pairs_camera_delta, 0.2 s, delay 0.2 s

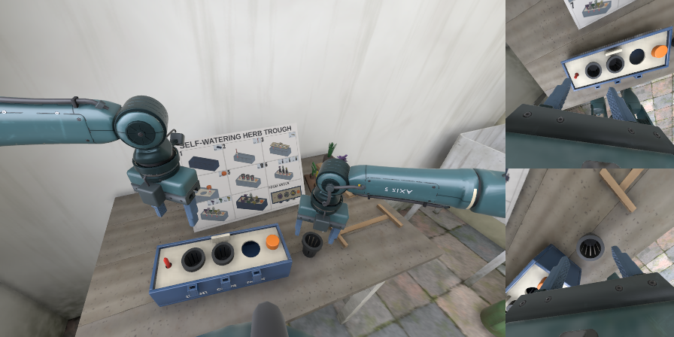R 169 181 545, 0 79 62, 96 18 -22, 78. L -159 96 415, -1 78 63, 95 20 -23, 67. Base. Head 4 38. Camera 574, 0 -79 -62

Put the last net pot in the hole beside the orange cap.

R: position x=+1 y=+3 z=+2 rotation rx=+0.1 ry=+0.1 rz=+0.1 | L: position x=+0 y=+0 z=+0 grip=+1 | base forward=+0 left=+0 turn_left=+0.0
